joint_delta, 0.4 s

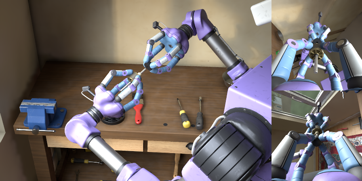R joints 26 22 102 130 -116 -168, 578 -127 338, 8 93 -36, -46 -28 -84, 24, tips 0 -22 177, 22 0 177, 0 22 177, -22 0 177. L joints 22 -6 77 140 -110 170, 586 -46 306, -8 -94 34, 59 23 77, 37, tips 0 28 177, 29 0 178, 0 -29 178, -27 0 177. Camera -190 772 1066, 56 -59 -58, -73 -68 0

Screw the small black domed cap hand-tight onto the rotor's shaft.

R497476503478494504484t500520488i471500481m500470481r529500482 L500500501500500500485t502479488i468502481m502528484r521501489
